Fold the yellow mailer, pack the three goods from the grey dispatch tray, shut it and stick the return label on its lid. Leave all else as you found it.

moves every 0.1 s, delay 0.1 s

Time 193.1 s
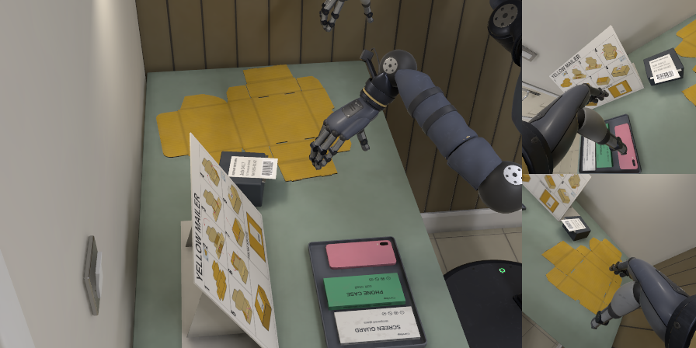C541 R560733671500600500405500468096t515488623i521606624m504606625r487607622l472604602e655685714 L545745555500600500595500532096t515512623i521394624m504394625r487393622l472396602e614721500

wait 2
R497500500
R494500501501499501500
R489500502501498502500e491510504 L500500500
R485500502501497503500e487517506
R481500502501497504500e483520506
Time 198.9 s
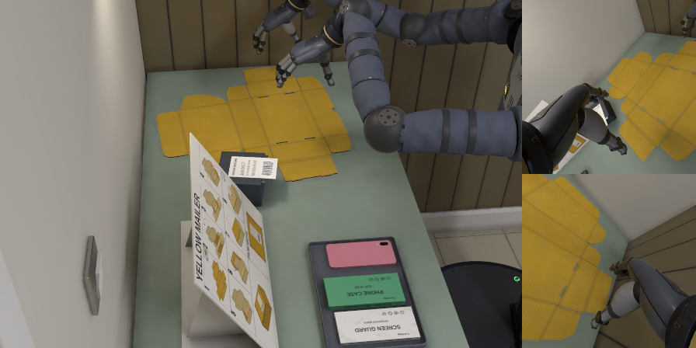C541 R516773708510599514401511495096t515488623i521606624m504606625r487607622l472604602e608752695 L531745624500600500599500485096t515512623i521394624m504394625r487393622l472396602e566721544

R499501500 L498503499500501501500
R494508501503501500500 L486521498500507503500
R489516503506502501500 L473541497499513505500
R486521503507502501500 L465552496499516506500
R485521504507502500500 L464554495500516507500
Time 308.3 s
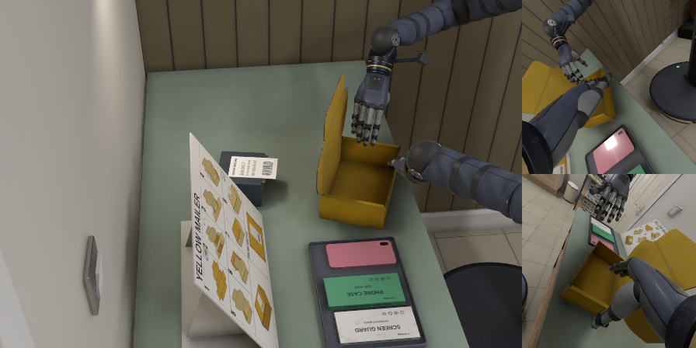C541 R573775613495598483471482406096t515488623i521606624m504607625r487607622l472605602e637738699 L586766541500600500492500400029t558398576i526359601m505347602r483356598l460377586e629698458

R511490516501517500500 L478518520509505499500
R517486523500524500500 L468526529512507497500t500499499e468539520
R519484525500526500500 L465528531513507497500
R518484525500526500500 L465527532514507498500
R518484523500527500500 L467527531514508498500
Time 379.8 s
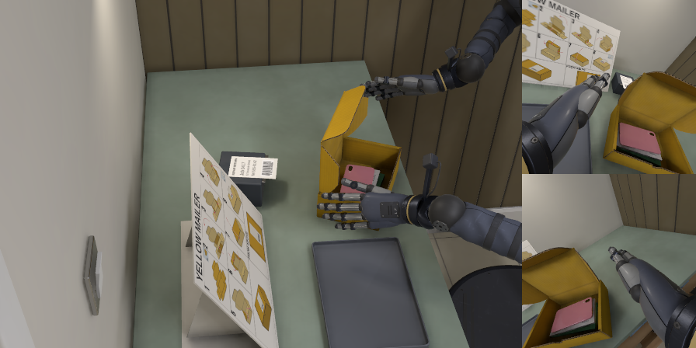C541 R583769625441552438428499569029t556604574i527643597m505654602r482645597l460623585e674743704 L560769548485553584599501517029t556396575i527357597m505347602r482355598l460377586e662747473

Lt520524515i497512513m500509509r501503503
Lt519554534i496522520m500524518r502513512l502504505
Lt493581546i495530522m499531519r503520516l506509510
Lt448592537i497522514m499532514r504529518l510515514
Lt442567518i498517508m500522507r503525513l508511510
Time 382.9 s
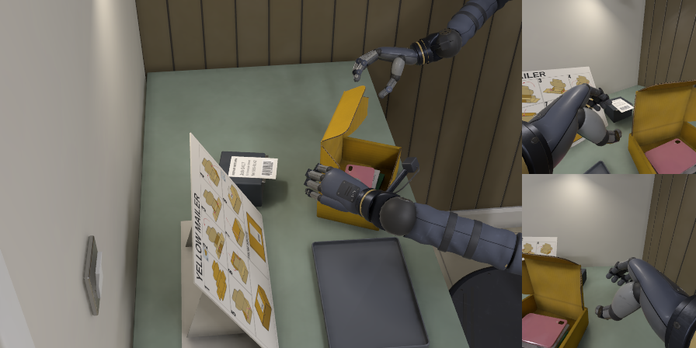C541 R570757637444566449417454532056t515510624i521581625m504581625r487581622l473585609e670727713 L539757547487565575585546475053t515487624i521419626m504418625r488418622l473416609e640746480

R468492491505492502500t500506500i500497500m500498500l500498500 L479493528496508505500t500493500i500503500
R484495495502496501500t500501500i500502500m499500500 L490495515498504503500t500501500i500499500
Lm500501500
hold
hold
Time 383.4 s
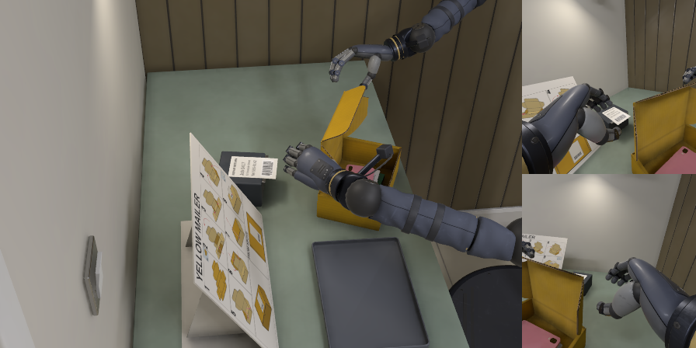C541 R557754634448568448415450519049t515515625i521579625m504579625r487580622l473582609e659723711 L531754557492568573578550463048t515484624i521421626m504420625r488420622l472418609e627746489

hold
R499501501 L499501500
R499501501 L499501500
hold
L500500500
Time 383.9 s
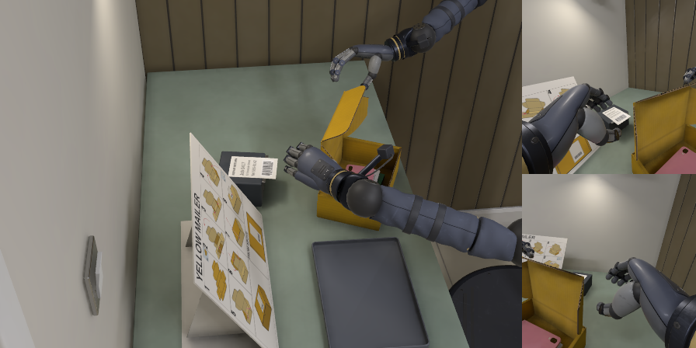C541 R557754634448568448415450520050t515514625i521579625m503580625r487580622l473582609e659724711 L531754557491568573578550463050t515486624i521421626m504421625r488420622l472418609e627746489

R500500500
hold
R500500499
R502499493501499501500 L505499504500501501500
R505499485503498502500 L511499508499502503500
R506499481503498503500 L514499510499502504500
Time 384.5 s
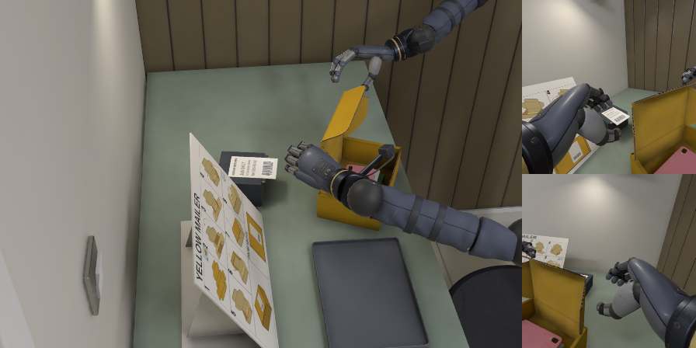C541 R557754632448568448416449518050t515514625i521579625m503580625r487580622l473582609e659724710 L532754558491568573577551462050t515486624i521421626m504421625r488420622l472418609e628746489

R505498480503497502500 L515499511499503504500
R501499480505494497500 L513498515495506500500
R498500480506491491500e473468497 L512500519490510496500
R497501478507489489500e469460496 L512501519487511496500
R500502478508490490500e471464492 L514504517487510497500
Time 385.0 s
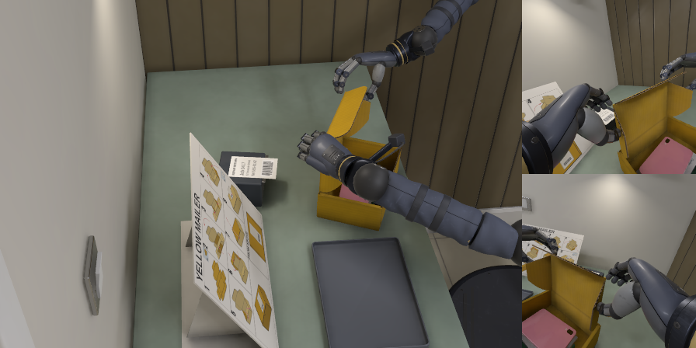C541 R559754621458575449412453505050t514514625i521579625m503580625r487580622l473582609e651720708 L539754566499575566572547449050t514486624i521421626m504421625r488420622l472418609e628745488

R506504483507493495500e484483494 L516505510492507500500
R511506491504497501500e499503498 L515506501498503503500
R514508495502500504500t502501500 L514508496501500504500
R514508496501501504500 L514508496502500504500t502500500
R512510496501500504500 L512510497502500503500
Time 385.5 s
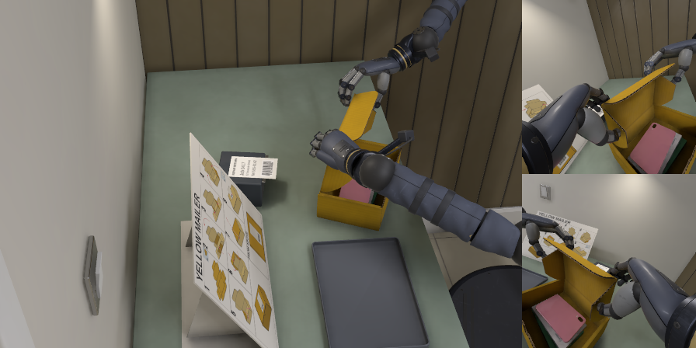C541 R563757615464580453410456494050t514514624i521580625m503580625r487580622l473582609e645714706 L547757568501581559566544439050t514486624i521421626m504421625r488420622l472418609e628743486

R510511496 L510511497501500503500
R509511496501500502500t502500500 L510511497501500503500
R510511496501500502500i500499500 L510512497501500502500
R510513496500500503500 L510513497501500502500t502500501
R509514497500500503500i500498500 L509514497501500502500
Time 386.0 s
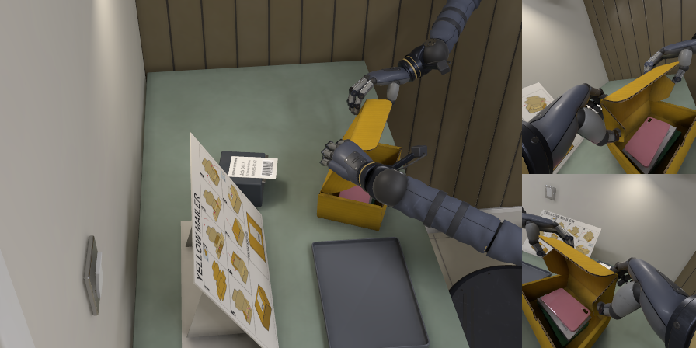C541 R568763613460579454413452493050t515515624i521580625m503580625r487580622l473582609e649721705 L552763566497579561564548440050t515486624i521420626m504421625r488420622l472418609e635746483

R509515497501500502500 L509515498501500502500
R508514497501500502500 L508514498501500502500t501500500
R505509498 L505509499i500502500
R502504499t500499500i500498500
L500501500i500502499
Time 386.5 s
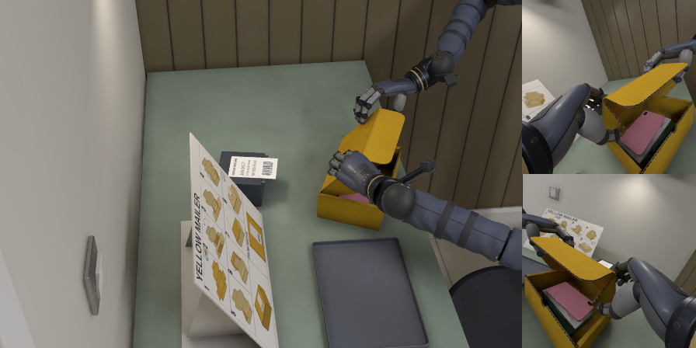C541 R572769612457578455414449492050t516515624i521580625m503580625r487580622l473582609e653729704 L556769565495578562562551441050t516486625i521420626m504421625r488420622l472418609e641750483

hold
Ri500497500 Lt500499500
R501503499e498499500 L502503500i500502500
R503509499501500501500 L504508499499500501500
R505514498502499501500 L506513499499501502500t500499499
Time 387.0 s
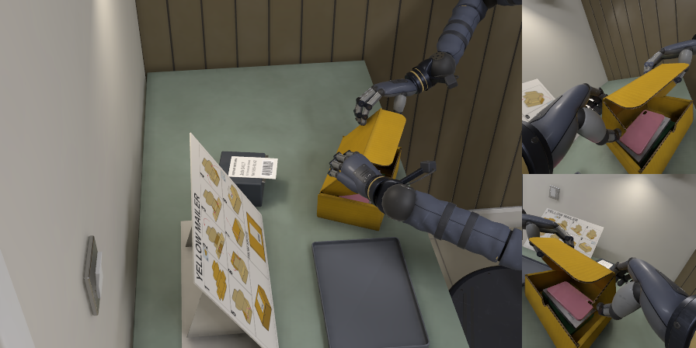C541 R572770612457578455415449492051t515514624i521579626m503580625r487580622l473582609e653729704 L556770565495578562562551441050t515486625i521420625m504421625r488420622l472418609e641750483

R507515498502499501500 L507515499499501503500
R506513498503498498500t500501499 L506513499497502501500e502498497
R505510498506496491500i500498499 L505509499490504496500e489487491
R504507499508494486500t500502500 L503507498485506493500e480481491
R503506499509494484500 L503506498484507492500i500501501
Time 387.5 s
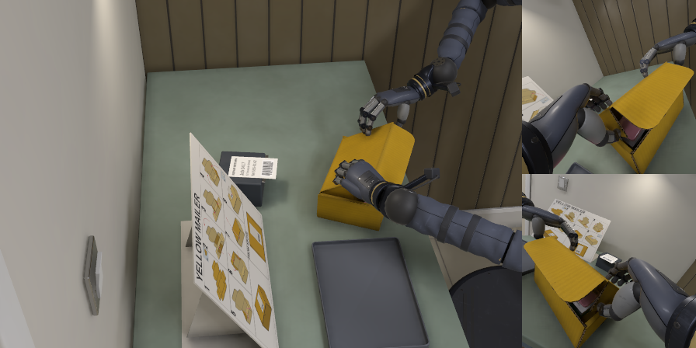C541 R576777611468585459411458483050t515514624i521579625m503580625r487580622l473582609e649725704 L560777564500586552559542431050t514486624i521421625m504421625r488420622l472418609e640747481

R504506499509494483500 L503506498483506492500
R504506499509493483500m501499500 L504505498483506493500t501499501
R504504500507494486500t500499500i500501500 L503504498486505494500i500499500
Rt500499500i500502501m501497500 Lt500500501
Rm500497500 L501501499498501499500m500502500
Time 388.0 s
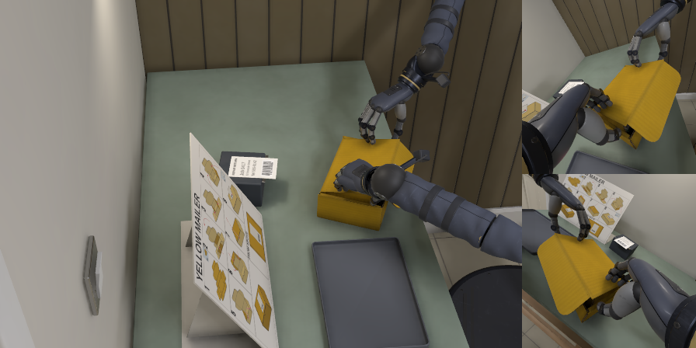C541 R579779611493595469406483470050t515515624i521578625m504581625r487580622l473582609e638709701 L561779562514595529555517419050t515485625i521422626m504419625r488420622l472418609e631741481

Rm500497500
Rm500497500 Lm500503500
R499496503t500505500i500495500m500494500r500495500l500496500 L499498499t500508500i500492500m500495500r500492500l500493500
R497486509m500495500e500481505 L496493498t500516500i500484500m500484500r500484500l500486497
R497474515t500503500i500498500m500499500l500496500e503471509 L494488496t500519500i500482500m500480500r500481500l500485495
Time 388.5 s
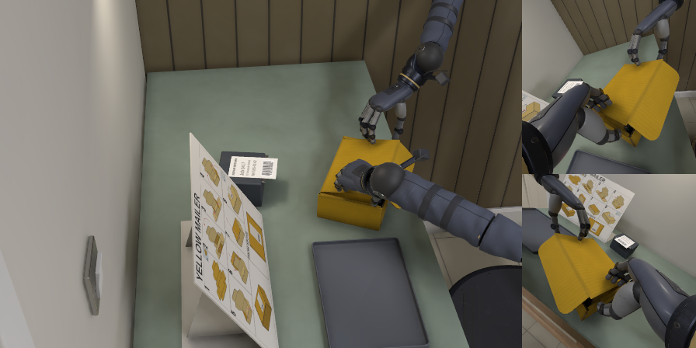C541 R578777612493595469406483470043t515517624i521576626m504576625r487577622l473579609e638705702 L561778561514595529555517418063t515492625i521413626m504414626r488413622l472410609e630741481

R499464518t501513498i500494499m500497499l500498500 L494487495i500487499m500479498
R502463515502502502500t500502500i500497500m500499500 L492482493t500506499m500490498
R505468507505505507500t501510498i500493499m500496499 L488471491m500500499
R508475499509508513500t500494501i500502500m500500501 L483467495498503501500m500505501
R510480491512511517500t500495501 L478475508495511504500
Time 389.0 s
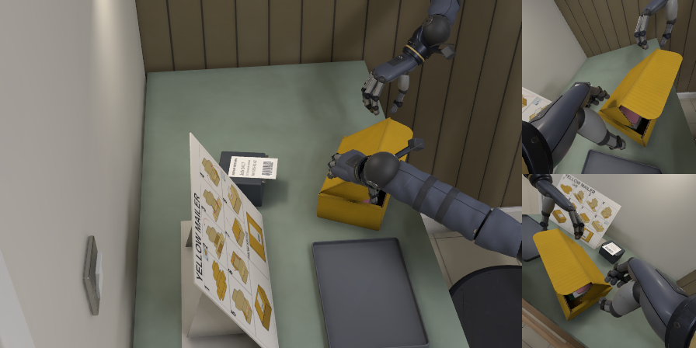C541 R579761618485595474406478474031t515526623i521570625m504573625r487575622l473577609e642695707 L556768558514595528555516418091t515505624i521400625m504397624r488400622l473404607e627737480

R510483486513512520500e480516480 L474487525493518507500
R509485484512513521500e472517469 L470496538491523509500
R509486484513513521500e468518461 L469502545489525510500
R510486484513513521500e468520455 L470504547489525511500
R509488481513512520500e469520449 L476511546491524510500
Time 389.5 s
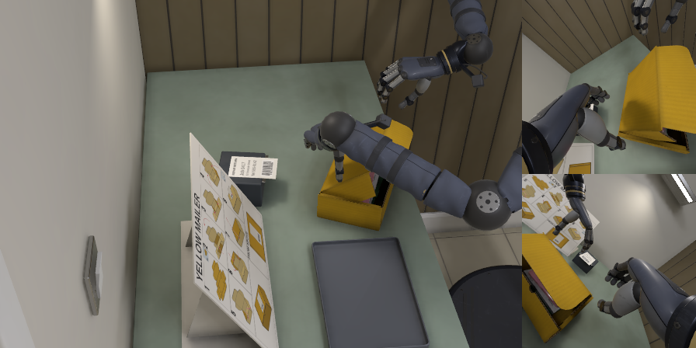C541 R583752613449586503415450486039t515519625i521574625m504574626r487575622l473577609e632703696 L541764574507599509519507402090t515505624i521400625m504400625r488400622l473404607e607733500

R507492476512511519500 L486521544495523507500
R502497468509509514500e481529445 L494531541498522504500
R496504460504505507500e493538454 L500537538499521502500
R492508461e501538464 L503535534500518501500
R495506476e503524480 L503522521500510500500
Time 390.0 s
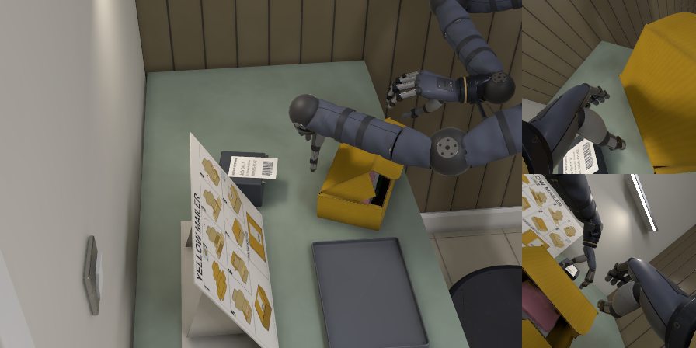C541 R583750596432570524427433490039t515519625i521574625m504574626r487575622l473577609e621721666 L537780597501600501475501403090t515505624i521400625m504400625r488400622l473404607e595725538

L501507507
L500500499500500501500
hold
L500500499
hold
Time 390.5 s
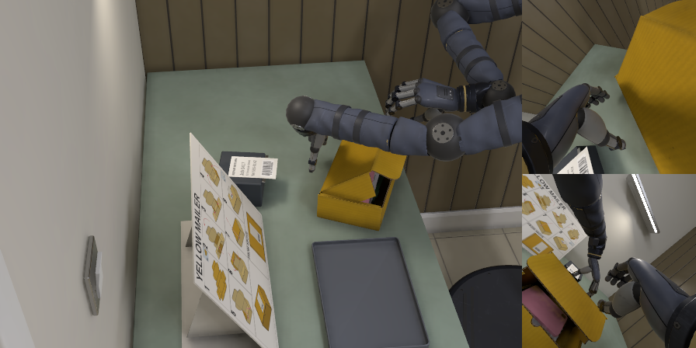C541 R582751593432570524427432490039t515519625i521574625m504574626r487575622l473577609e621723664 L537781599500600501472501404090t515505624i521400625m504400625r488400622l473404607e595724541

hold
hold
R501499499 L501499500
R501498499
L501500500
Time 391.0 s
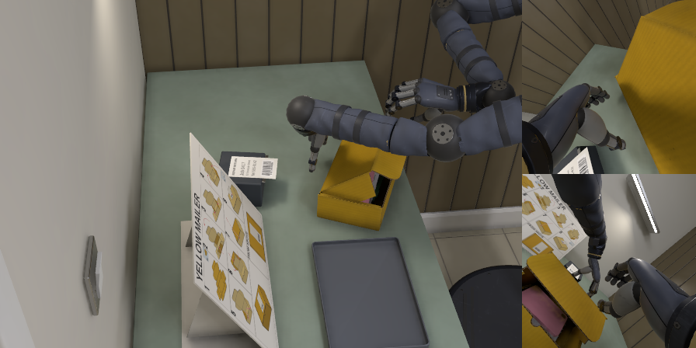C541 R582750593432570523427432490039t515519625i521574625m504574626r487575622l473577609e621723664 L537781599500600501472501404090t515505624i521400625m504400625r488400622l473404607e595725541

hold
hold
R500501500500500499500 L501501500
R499508501498500492500e508513506 L505508499
R498515501495500484500e513520511 L509516497
R498519502493500480500e511515511 L511520496
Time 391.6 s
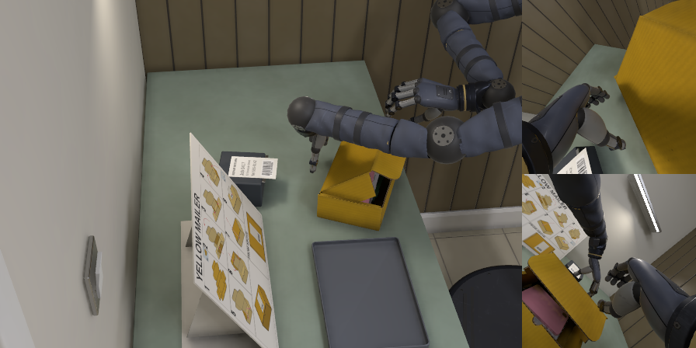C541 R582751593435573523424436490039t515519625i521574625m504574626r487575622l473577609e622725665 L538783599500600501472501404090t515505624i521400625m504400625r488400622l473404607e596726540

R497518501493500481500 L510519496
R497516501495500487500 L509512497
R497512501498500494500 L507504498
R498510501500500502500 L505500498
R499510501502500508500
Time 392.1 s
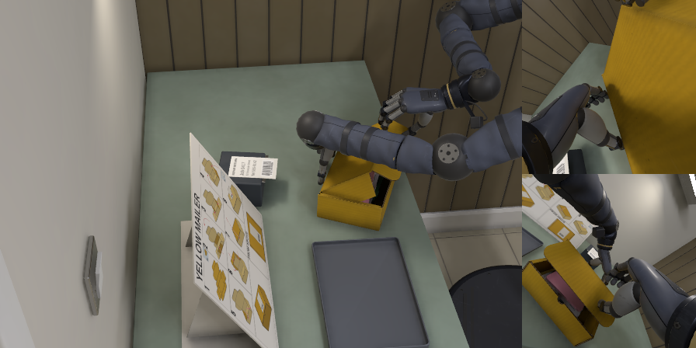C541 R582761594457589515410458495039t515520624i521574625m504574626r487575622l473577609e626730669 L543790597500600501472501404090t515505624i521400625m504400625r488400622l473404607e599733535

R499511501504499511500
R497510501504499509500
R494509502500500499500
R490508503495500488500t499500500e500496507 Lt500501500
R488507505493500482500
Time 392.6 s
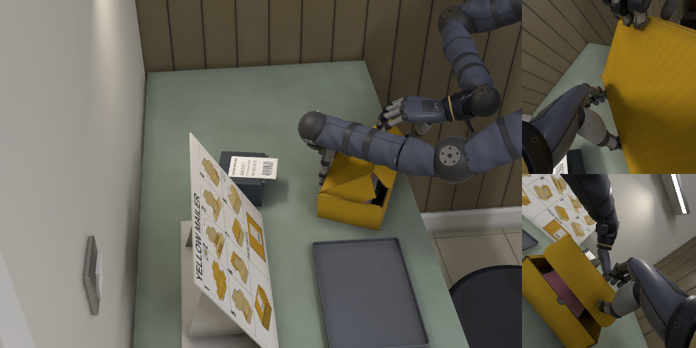C541 R580766594448584518414449493041t515518625i521574625m504574626r487575622l473577609e628733669 L543790597500600501472501404090t515505624i521400625m504400625r488400622l473404607e599733534

R487507505493500481500t499502499
R488510505494500483500 Li500501500
R490513504496500488500t499505499
R497516502500500500500t500507499m500498499r500494500l500494500
R504517500504500510500t500512499i500496500m500497499 Li501500501
